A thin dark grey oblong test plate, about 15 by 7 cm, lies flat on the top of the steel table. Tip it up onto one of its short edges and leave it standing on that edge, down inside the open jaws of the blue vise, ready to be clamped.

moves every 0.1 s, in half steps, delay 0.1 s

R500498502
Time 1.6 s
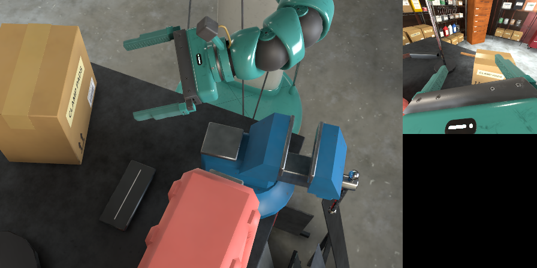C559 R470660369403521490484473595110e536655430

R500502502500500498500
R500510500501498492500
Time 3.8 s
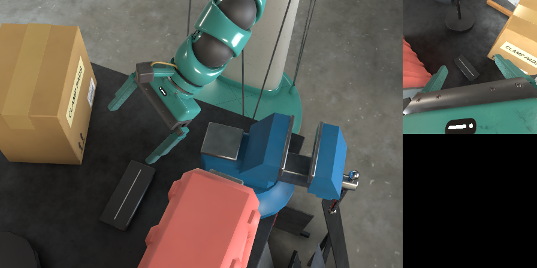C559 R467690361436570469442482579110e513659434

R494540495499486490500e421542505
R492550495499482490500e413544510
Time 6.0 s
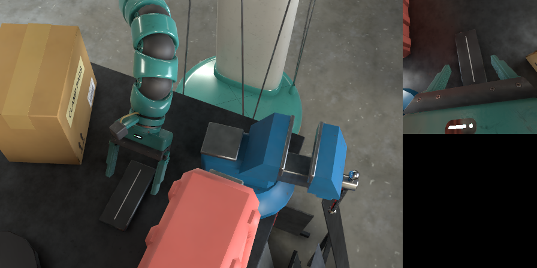C559 R462736357475577441408500539082e465696448

R500514500
R502506502
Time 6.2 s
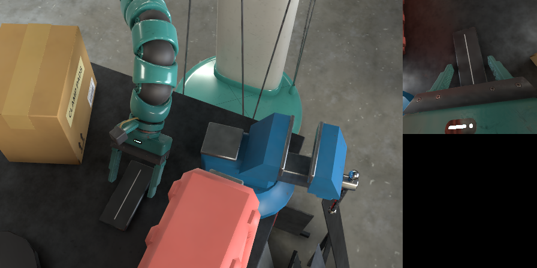C559 R462739356474577441408500539080e466697448

hold
hold
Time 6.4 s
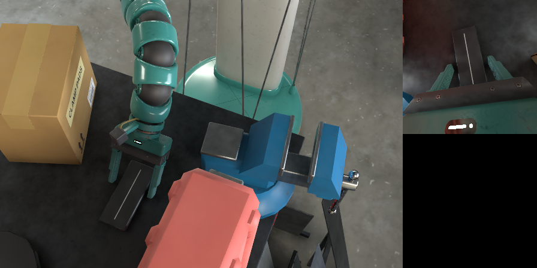C559 R462739356474576441408500539080e466698448

R504498500500500500460
R504498500500500500460
R502498500500500502460
R502498500500500502460
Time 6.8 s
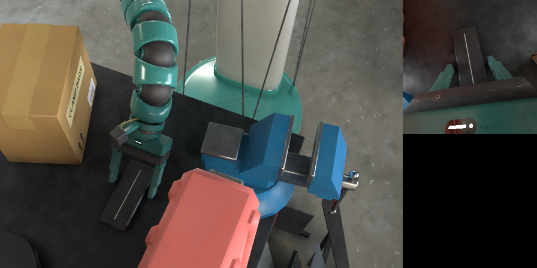C559 R462739356475576441408500540080e466698448

R502498502500500500490
R502498502500500500490
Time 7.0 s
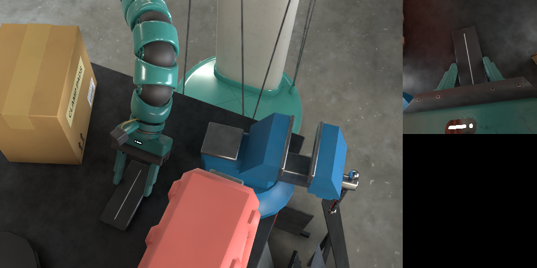C559 R462739356474576441408500540059e467698448

R502498500500500500490
hold
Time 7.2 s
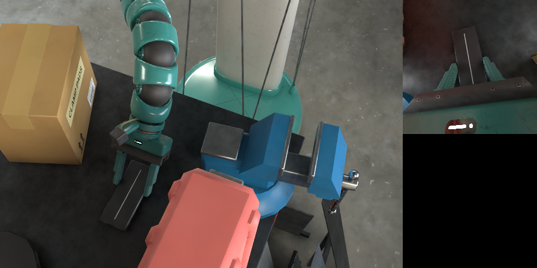C559 R462739356474576441408500540060e466698448

hold
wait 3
R502482502
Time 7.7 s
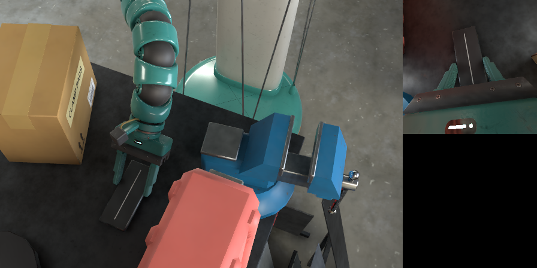C559 R462739356474576441408500540060e466698448

R502466500502500498500
R504446498505500490500
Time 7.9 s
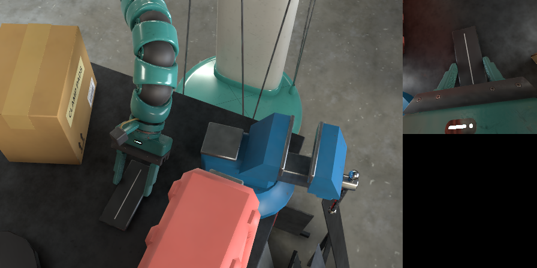C559 R462739356474577441408500540060e466698448

R506434499508498479500
R506432499513500471500
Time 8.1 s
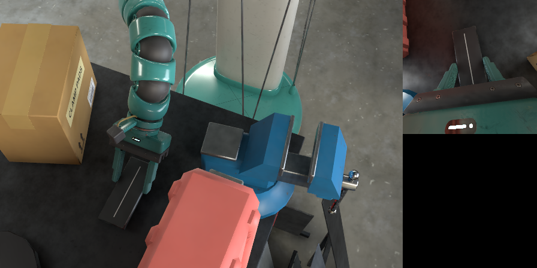C559 R462736356476578443408501540060e465694446

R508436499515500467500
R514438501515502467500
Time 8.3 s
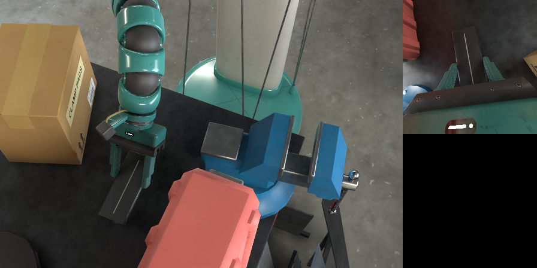C559 R462728356486584448409510540060e462689443

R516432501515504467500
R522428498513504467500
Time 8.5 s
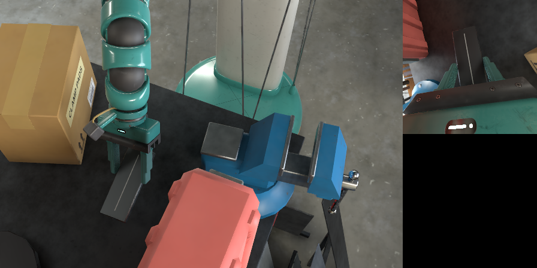C559 R463723357497589454411518541060e460683439

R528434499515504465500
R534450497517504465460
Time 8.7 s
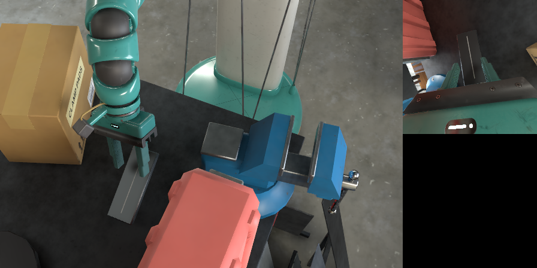C559 R465715356507591458414527544049e458677435

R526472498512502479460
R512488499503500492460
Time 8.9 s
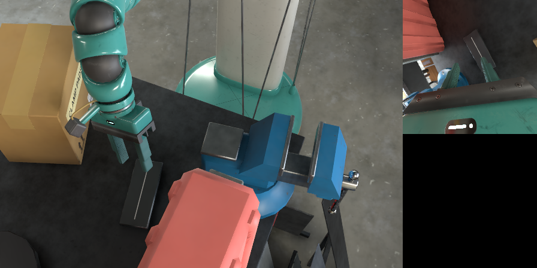C559 R468710356518591464419535547049e457671430

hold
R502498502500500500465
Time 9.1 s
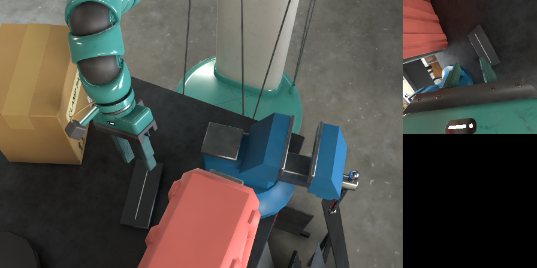C559 R470708356521591465420537547035e457670429

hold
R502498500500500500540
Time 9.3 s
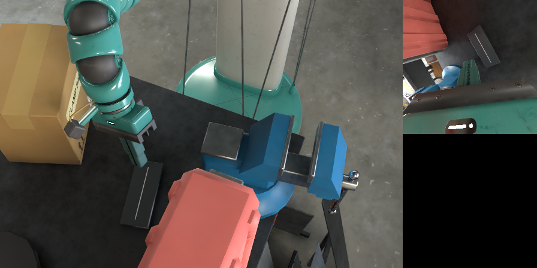C559 R470708356521591465420537547000e457670429

R502502498496500502540
R502506496492498503540
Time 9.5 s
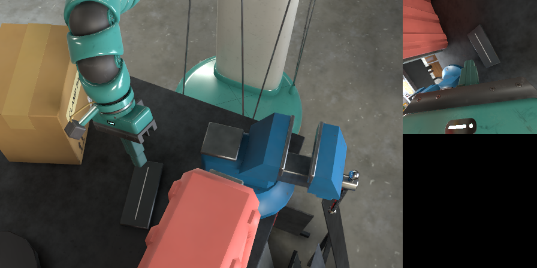C559 R470708356521591465420537547000e457670429

R505514490483496508540
R507520485473496512540
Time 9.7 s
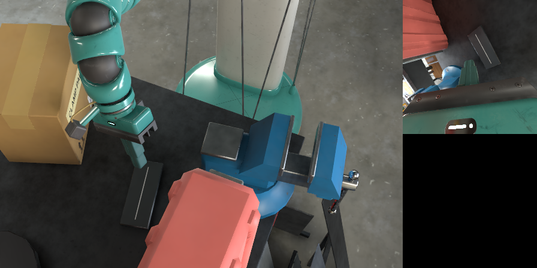C559 R470709355521591463419537546002e457671430

R509528485468494515540
R507532487466492519540
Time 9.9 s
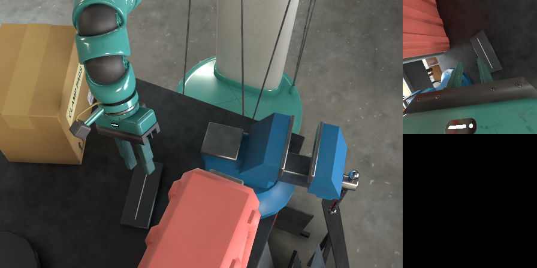C559 R470711354517588455417538541042e457676433

R506538497470490525540
R501544506477490528528
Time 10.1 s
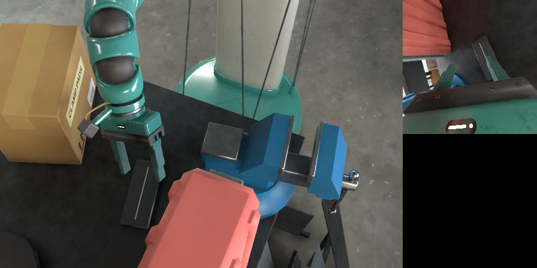C559 R471715352513583445413536534082e457683438

R495544514483490533500
R492546521491488535500
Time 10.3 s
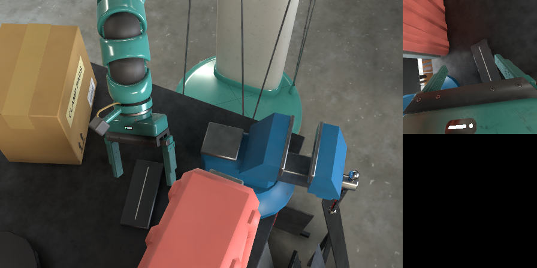C559 R471719352507579439409530528110e458689443

R491538527497490534500
R493532530501492530500
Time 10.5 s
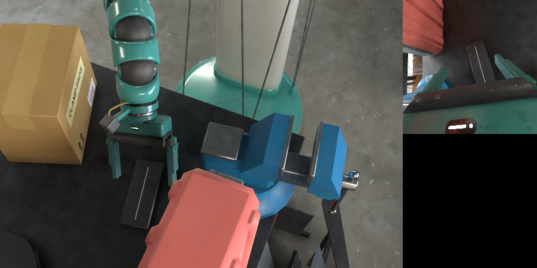C559 R470724354499576436404518523110e459692447

R498520524502492522500
R499512514503494514500
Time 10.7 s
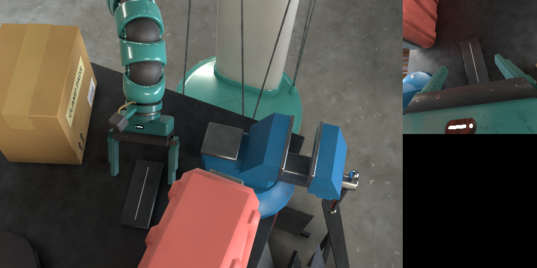C559 R469728357493576436402507520110e459694450

R501506506503498508500
hold
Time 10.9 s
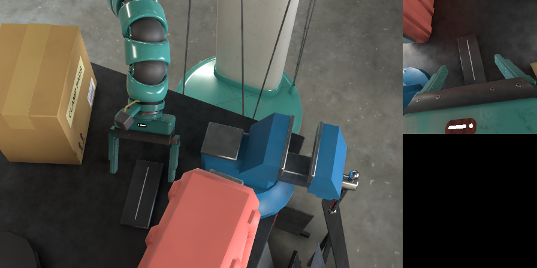C559 R468730359490576436402502518110e459695451

hold
R502498502
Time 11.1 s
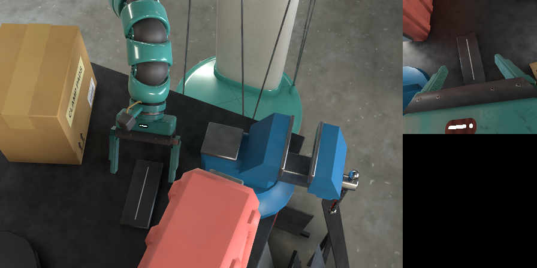C559 R468730359489577437402500518110e460695451

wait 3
R504498502
hold
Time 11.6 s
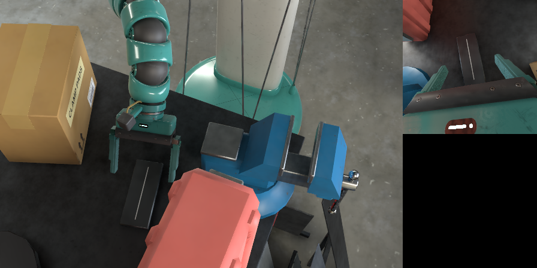C559 R468730359488577437402500518110e460695451

hold
R502508496500500500470
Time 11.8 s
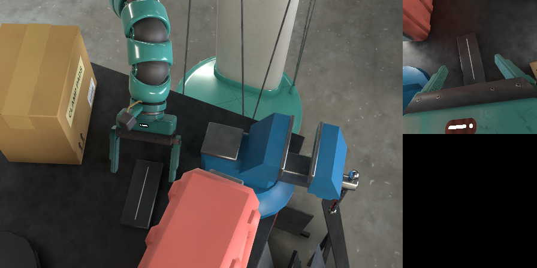C559 R469730359488577437402500518110e460695451

R503518492
R501528490
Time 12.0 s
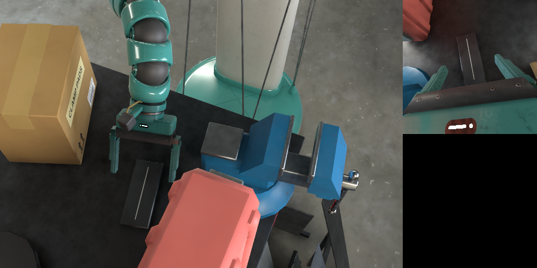C559 R468730359488577437402500518110e460695451

R501532490
R501530492
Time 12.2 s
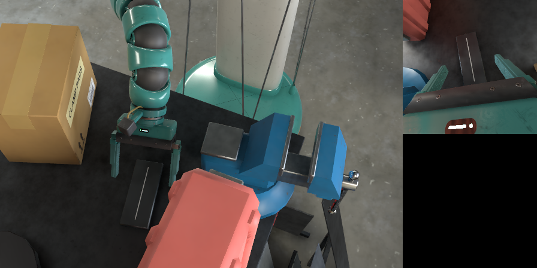C559 R468734358489577437402500518110e461697450

R502524496
R502516498
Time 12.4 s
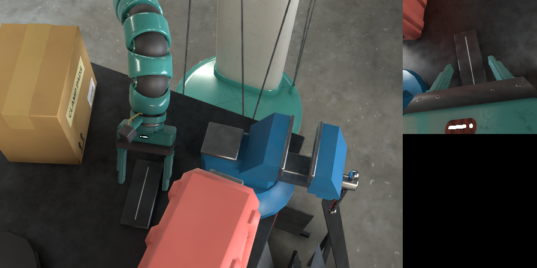C559 R468737357489577437402500518080e462698450

R502508500
R500502500
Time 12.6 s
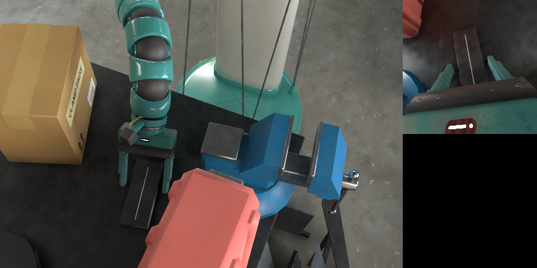C559 R468739356489577437402500518080e463699450

hold
hold
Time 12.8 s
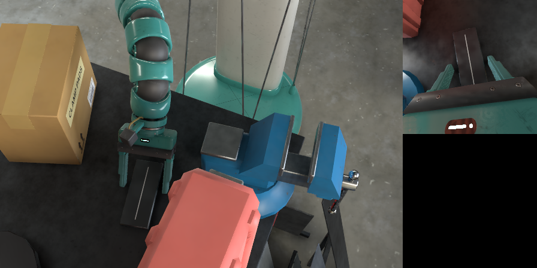C559 R468739356489577437402500518079e463699450

R502502500500500500460
R502502500500500500460
R502502500500500500460
hold
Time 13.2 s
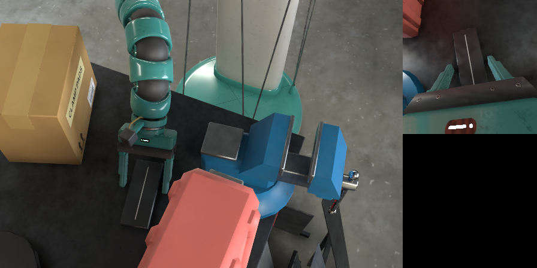C559 R468739356489577437402500518079e463700450

R502502500500500500460
R502502500500500500490
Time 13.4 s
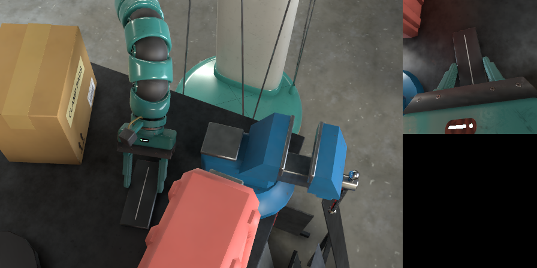C559 R468739356489577437402500518059e463700450

R502502500500500500490
R502502500500500500490
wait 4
R502486500
R504466500
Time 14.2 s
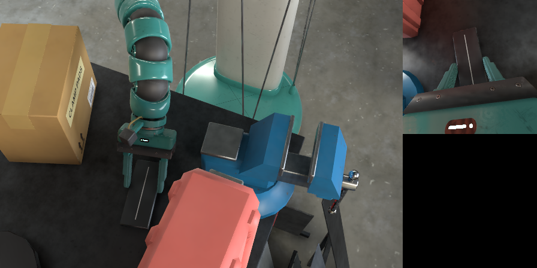C559 R468739356489576437402500518060e463700450

R508432503503500492500
R516406505505502484500
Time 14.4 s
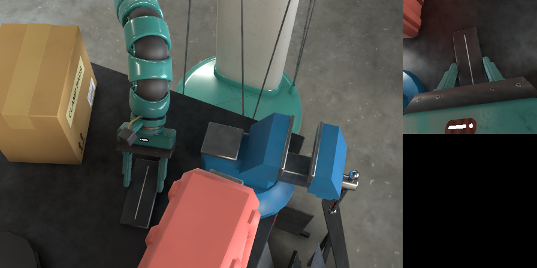C559 R468739356489577437402500518060e462698450

R525390510510502479500
R535392511514502477500
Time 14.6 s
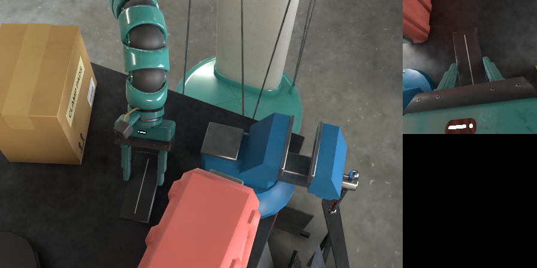C559 R469729357493579440402505518060e461693448

R545398512516504475500e498428458
R555404511517504473500
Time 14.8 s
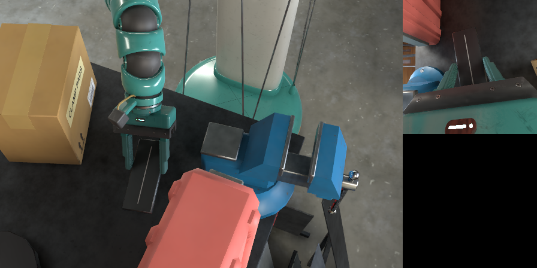C559 R471720358498582443403511520060e460686443

R561410510515504471500e505416468
R570412506513506471500e512416475
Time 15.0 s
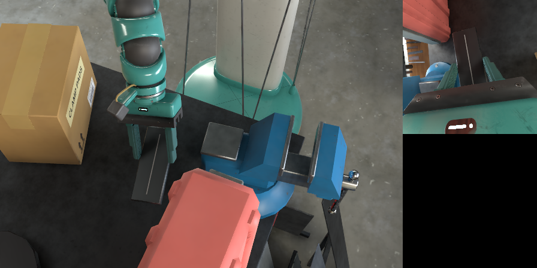C559 R478709360507587451405521523059e460679438

R576414499511508471500e529426473
R581422493509510469500e537440473
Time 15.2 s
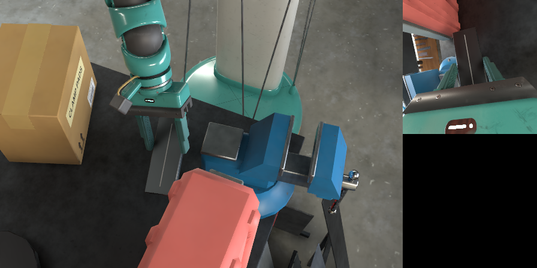C559 R485700360515588455408529526059e461669436

R583430488507512469500
R584440486507512470500
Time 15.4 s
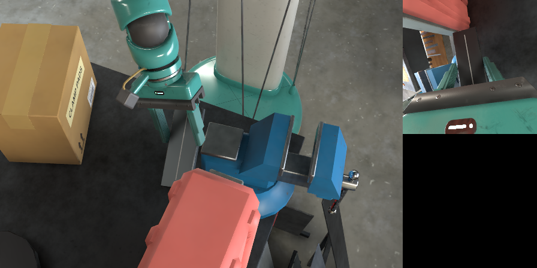C559 R493692359524588458413539531059e465663433

R586448486509514471500
R583454490511518471500
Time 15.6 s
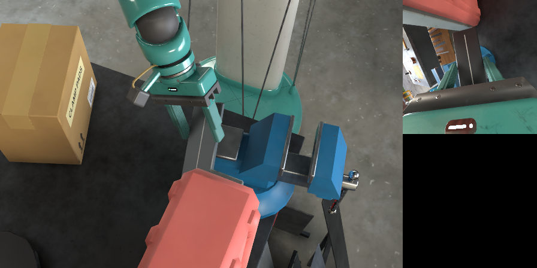C559 R502687358532586460419547536059e470659429

R577458495511520471500
R566456500509522473500e530482497
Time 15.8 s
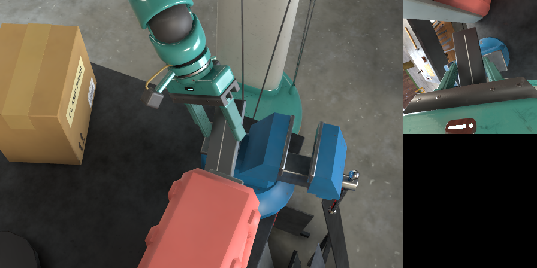C559 R511682356539584462428553543060e475657427

R553458509511522473500e520482504
R541458516513524473500e506486505
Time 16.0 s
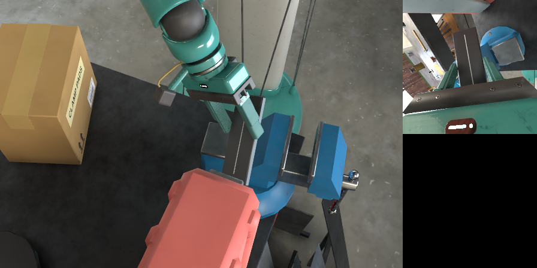C559 R518678356544581461437559551060e479655426

R531460517514524475500e498490504
R524464518516524475500
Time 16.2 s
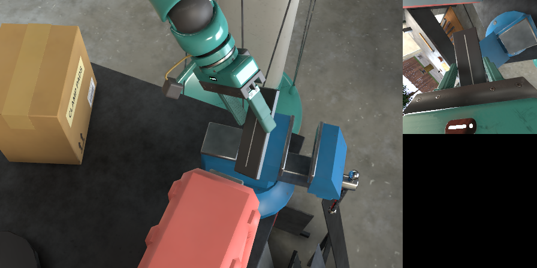C559 R523674357549578461448561559060e480653427

R521468514518524476500e492494497
R521472508518524478500e497496494
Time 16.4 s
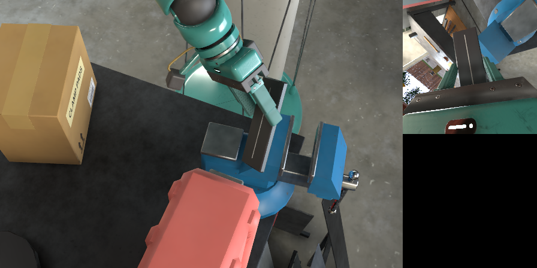C559 R525671359552576462459561567060e479652427

R522474496518522478500
R525476486520522478500
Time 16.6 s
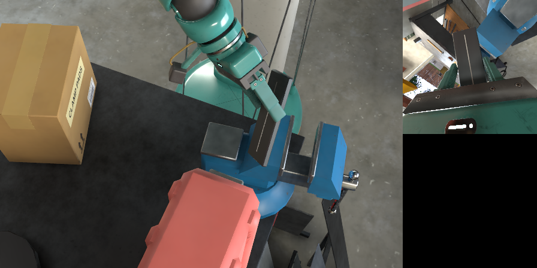C559 R527668359555575462471559575060e479652426

R530480479522520478500
R534482477522520480500
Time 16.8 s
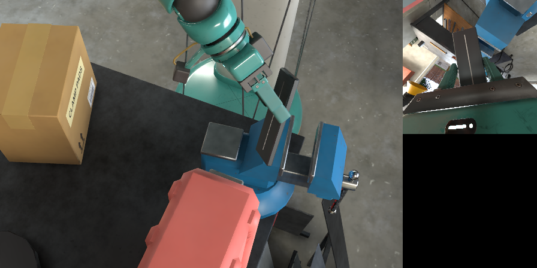C559 R530666358558573464482555582060e482650425

R536490485524520482500
R533496491528518482500
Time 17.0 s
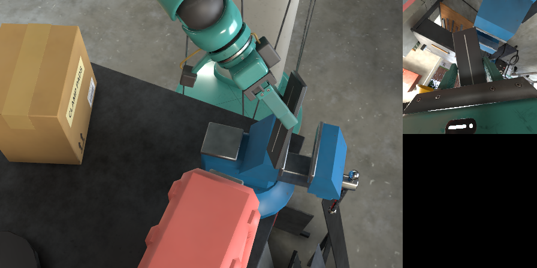C559 R533665355561572466492548587060e486647423

R526498500528516482500
R519504508528518484500
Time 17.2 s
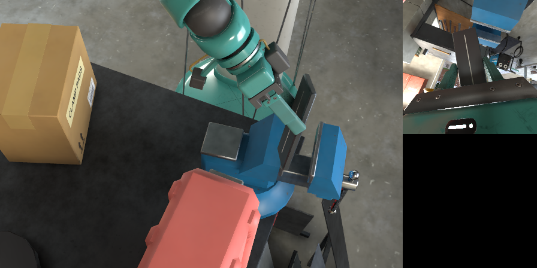C559 R537665354564571470501539592060e490645421

R517504514528518484500e518488504
R515506515528516482500e516488503
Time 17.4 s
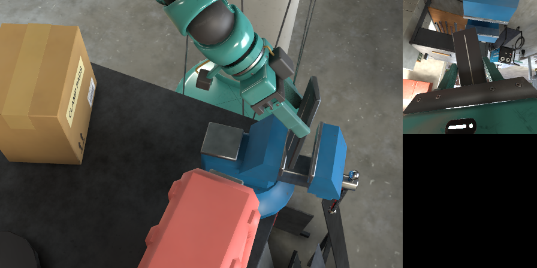C559 R539666354566570473509528596060e492644421

R515508515526514482500
R513514515524514482500
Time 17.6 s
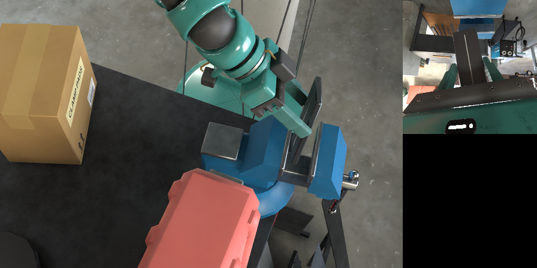C559 R541667355569569477516517597060e493643422

R511512511517510486500
R507506509511506491500e498510496
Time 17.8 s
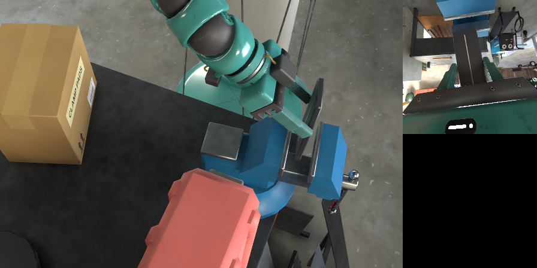C559 R542669356572566479522507597060e494643422

R503500506e497508494
R500498504502502498500
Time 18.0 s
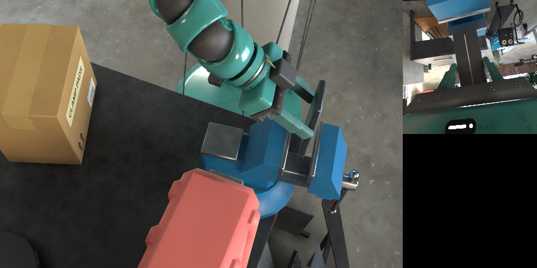C559 R543670357574565480525501597060e494644423

hold
hold
